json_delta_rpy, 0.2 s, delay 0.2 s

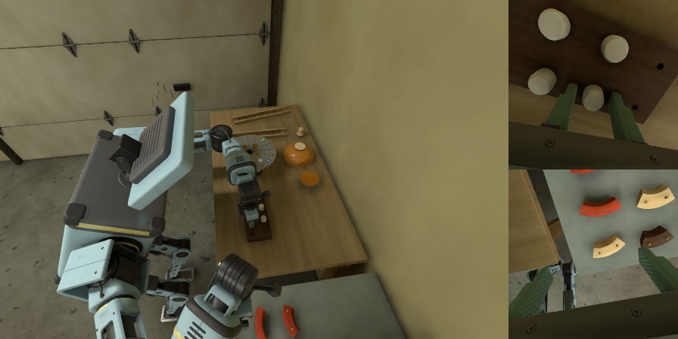R 420 -362 1025, 1 0 -100, 0 -100 0, 110. L 488 -2 834, 0 0 -100, 12 -99 0, 41. Base. Camera 429 -549 1769, 10 66 -74, 99 -15 0

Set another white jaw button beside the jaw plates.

{"left": {"position": {"x": 0.1, "y": -0.1, "z": -0.3}, "grip": 0.01}}
